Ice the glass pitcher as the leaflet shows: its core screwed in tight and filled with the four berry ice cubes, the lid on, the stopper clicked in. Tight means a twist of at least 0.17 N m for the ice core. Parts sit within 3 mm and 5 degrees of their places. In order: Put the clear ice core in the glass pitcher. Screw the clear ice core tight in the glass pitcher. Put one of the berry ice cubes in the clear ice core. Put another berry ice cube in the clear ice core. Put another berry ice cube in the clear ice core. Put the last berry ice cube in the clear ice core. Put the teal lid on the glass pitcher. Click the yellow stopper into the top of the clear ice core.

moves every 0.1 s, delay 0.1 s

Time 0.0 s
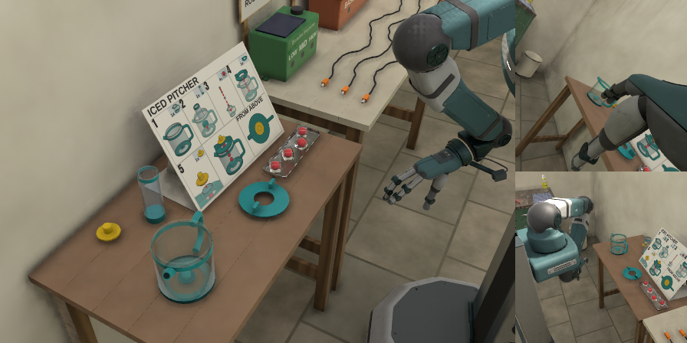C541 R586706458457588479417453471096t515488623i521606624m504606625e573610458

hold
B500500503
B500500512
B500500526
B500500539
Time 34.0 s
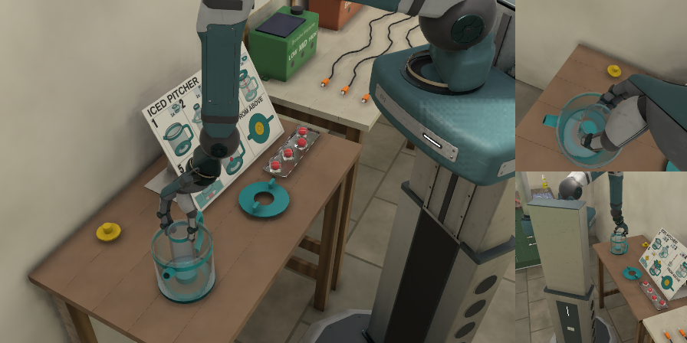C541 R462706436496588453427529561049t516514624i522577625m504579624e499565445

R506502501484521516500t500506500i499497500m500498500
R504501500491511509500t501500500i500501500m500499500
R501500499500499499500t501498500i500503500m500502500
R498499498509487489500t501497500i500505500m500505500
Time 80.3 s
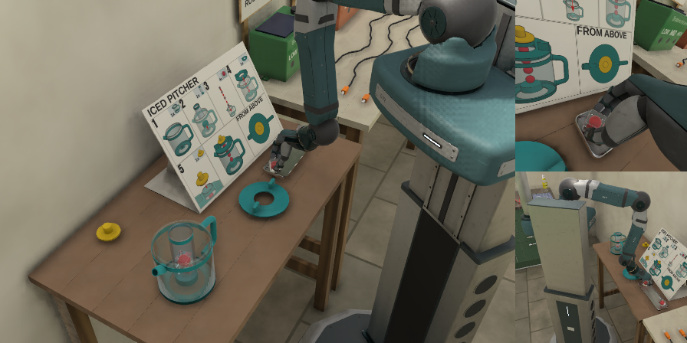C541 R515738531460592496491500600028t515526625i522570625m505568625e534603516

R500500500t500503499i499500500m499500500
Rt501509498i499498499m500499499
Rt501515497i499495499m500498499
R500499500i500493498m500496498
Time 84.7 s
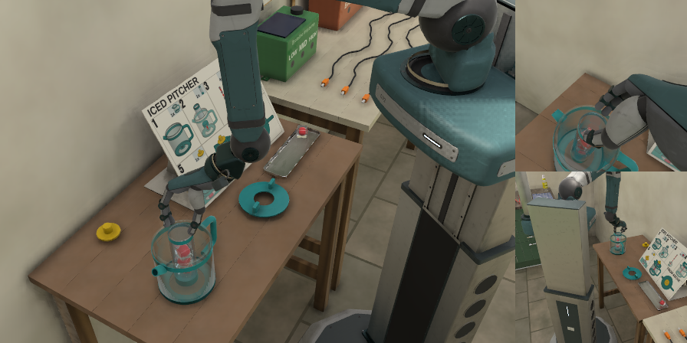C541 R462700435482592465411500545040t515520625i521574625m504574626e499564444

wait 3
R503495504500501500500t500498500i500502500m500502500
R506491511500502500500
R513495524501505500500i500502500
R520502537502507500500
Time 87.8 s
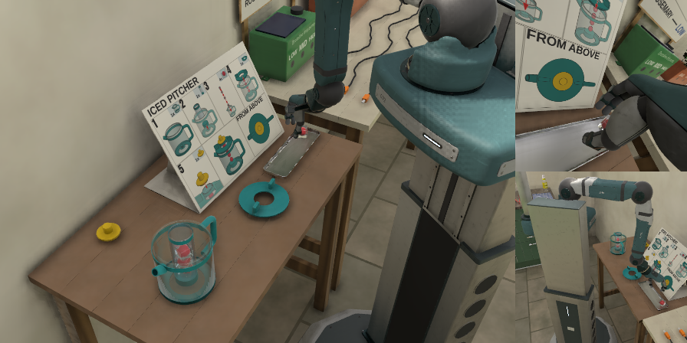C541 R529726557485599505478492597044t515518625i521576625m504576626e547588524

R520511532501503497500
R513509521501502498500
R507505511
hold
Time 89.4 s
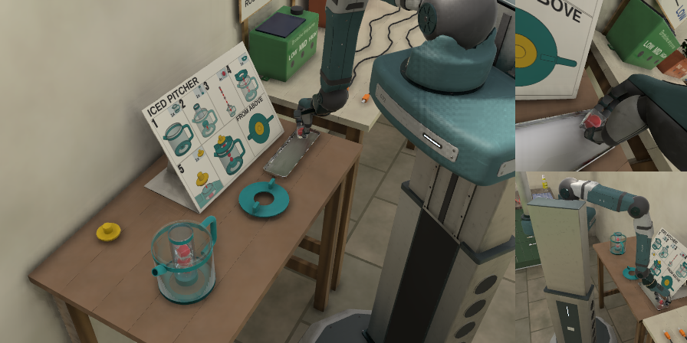C541 R536738570489599507481491598027t515525625i521568625m504567626e555601526

Rt501515496i500492498m500495498
hold
R500498500t501513497i499491498
R499491498
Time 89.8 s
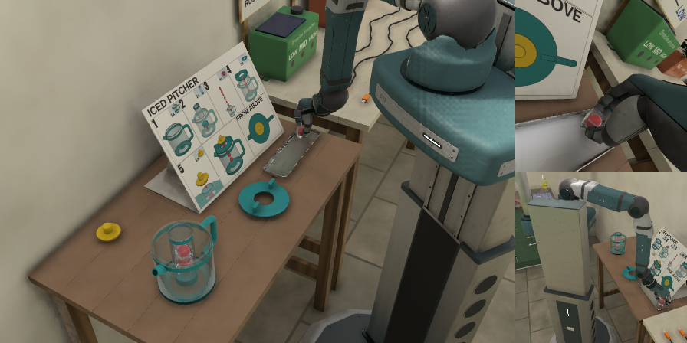C541 R536738570489599507481491598025t515528624i521568625m504567625e555601526

R497484494500499500500
R488481481500496500500
R480482466500493500500
R475484455500491500500
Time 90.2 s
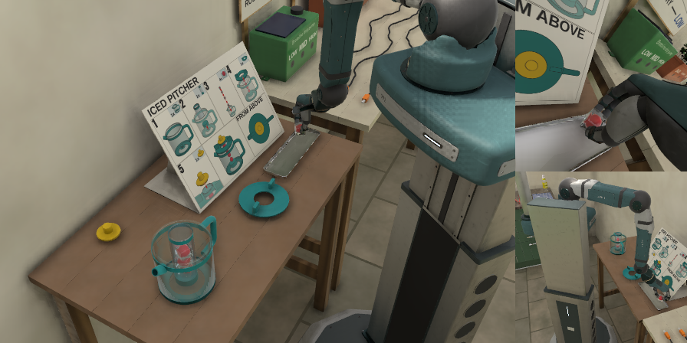C541 R533732564489599507478491597025t515527624i521567625m504567625e553596526

R472486451500490500500
R471487450499489500500
R471488450499488500500
R471487450500487500500
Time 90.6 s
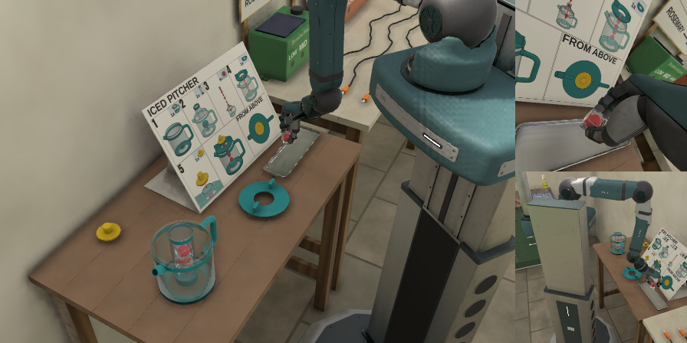C541 R522726545488599505464491593025t515527624i521567625m504567625e542589522

R470486450500487500500
R470485450500487500500
R470485450499486500500
R471484449499485500500
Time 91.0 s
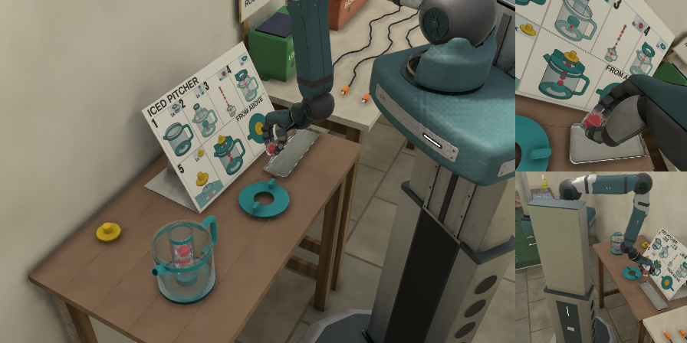C541 R511720525487599503447491584025t515527624i521567625m504567625e529584513

R471483449500485500500
R471482450500485501500
R471482450499484501500
R471482449499484500500
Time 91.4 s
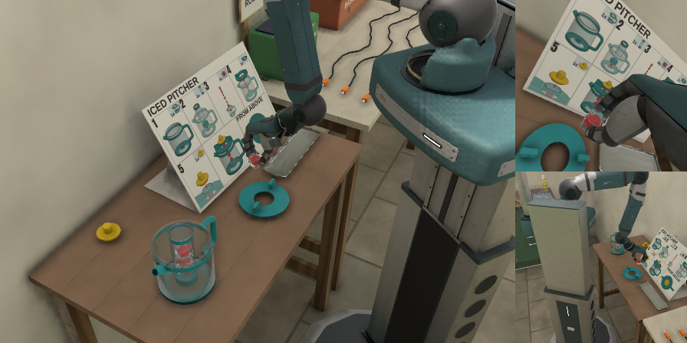C541 R499712502487599500428491569025t515527624i521567625m504567625e514576497

R471482450499484500500
R471482450500484500500
R472483449500484500500
R472483448499484500500
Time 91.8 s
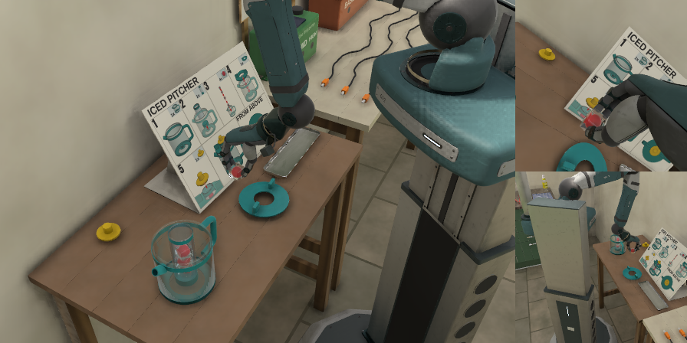C541 R489705485488599497416491553025t515527624i521567625m504567625e507570484

R471483448499484501500
R471484448500484501500
R472486448500485500500
R472488448499485500500
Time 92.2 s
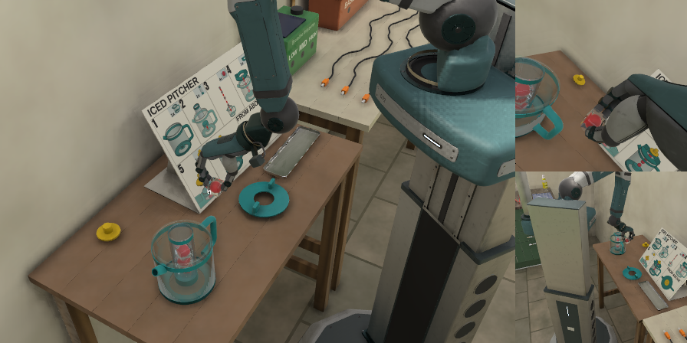C541 R477698464488599494406491532025t515527624i521567625m504567625e502562465

R471489448499486500500
R473491450499487500500t500513496i500492498
R475494454500488500500
R482499464500491500500
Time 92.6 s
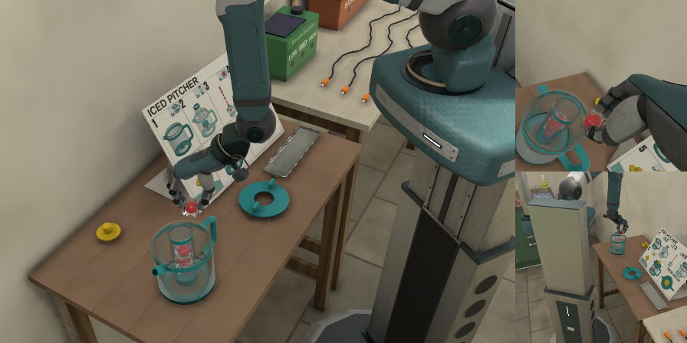C541 R466694444490599492401491514025t515527624i521567625m504567625e502557449

R487502475499495500500
R494502487499498501500
hold
hold
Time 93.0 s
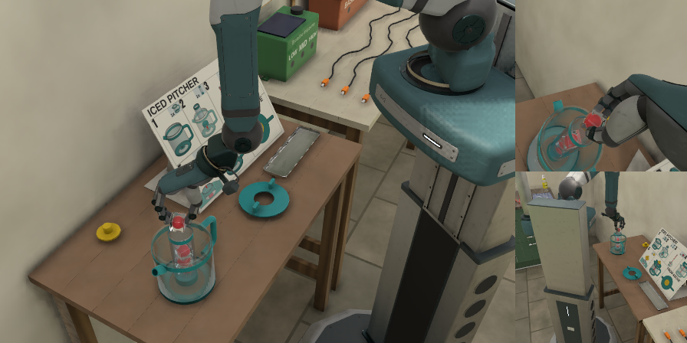C541 R462695435490599491401491507025t515527624i521567625m504567625e502558442

R500500499
hold
hold
R501506501
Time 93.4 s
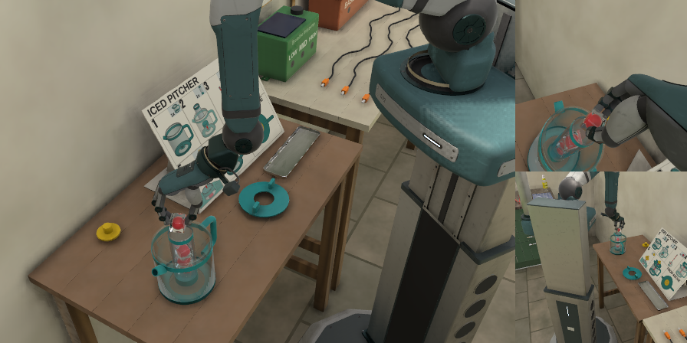C541 R462695435490599491401491507025t515527624i521567625m504567625e502558442

R502511501
R501513501500500499500
R500512500t500510498i500494499m501496499
R500508500t500503500i500498500m500499500
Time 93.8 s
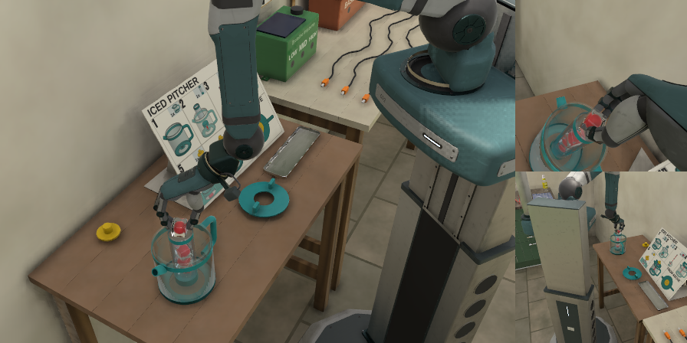C541 R462699435491599491401492507025t515527624i521567625m504567625e500561442

Rt500499500i500501500m500501500
Rt500497500i500503500m500503500
Rt500496500i500505500m500505500
Rt500494500i500507500m500507500
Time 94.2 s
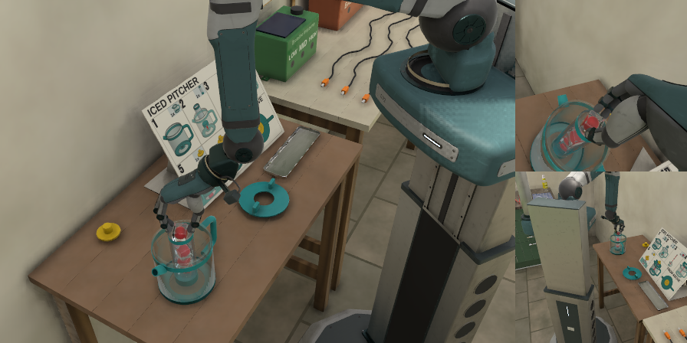C541 R462701435491599491401492507030t514525624i521570625m504569626e500563442

Ri500504500m500505500
Rt501497500
hold
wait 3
R502494504501500500500t500506500i500495500m500494500
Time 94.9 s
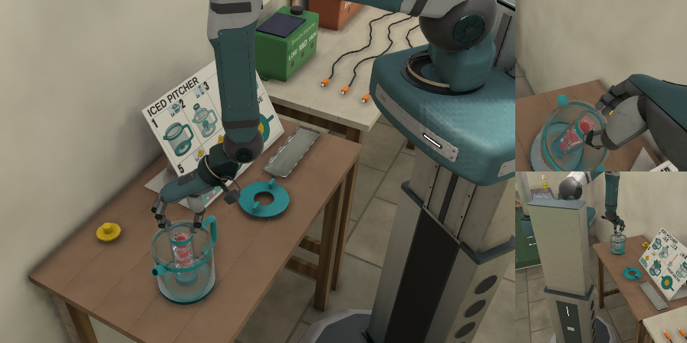C541 R462700435491599491401492507040t515519624i521575625m504575626e500563442

R506489509
R514493522503502500500i500495500m500494500
R521500535505503500500i500498500m500499500
R526507543506504499500t500506499i500496499m500498499
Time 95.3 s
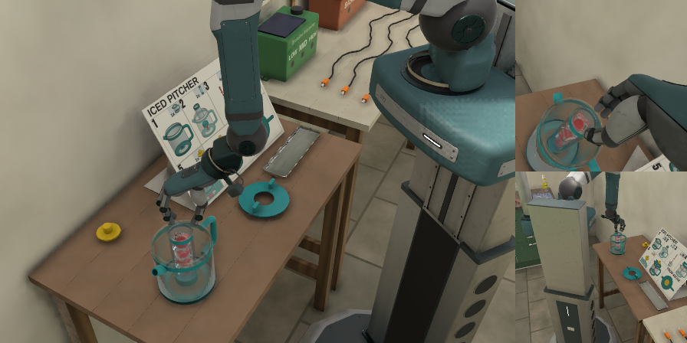C541 R465698439491599493401491508029t515525624i521570625m504569626e501560445

R528511546506505499500t500502499i500498499m500498499
R529515546506506498500t500506499i500495499m500496499
R529517545506506498500t500498501i500500501m500500501
R529521544506506498500i500501501m500501501
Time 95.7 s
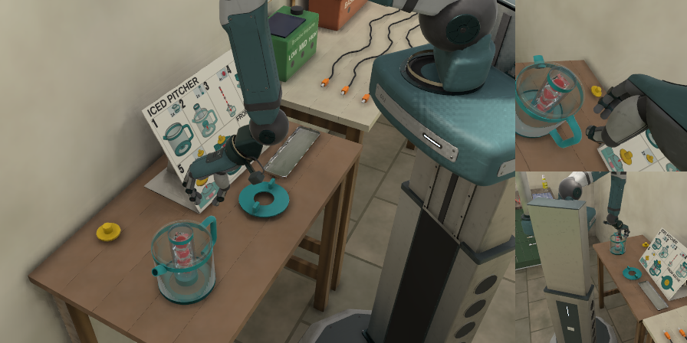C541 R476702457492600502401492514022t515529624i521566624m504566625e500564457

R529524543506506497500
R529524543506507497500
R529523543506507497500
R529522544505508497500
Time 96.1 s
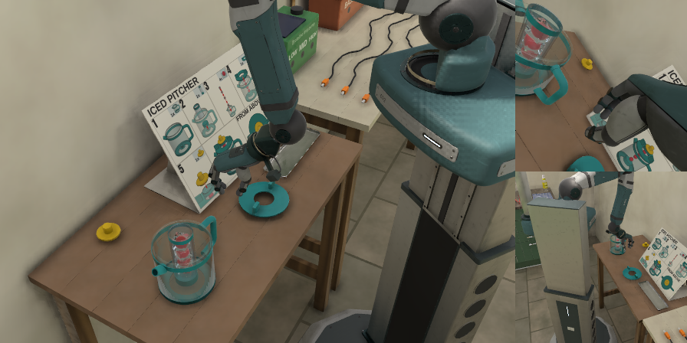C541 R488711475496599510403494522025t515527625i521567625m504567626e501574473

R529522544505508497500
R529522544505508496500
R528522543505507496500
R527522541505507496500
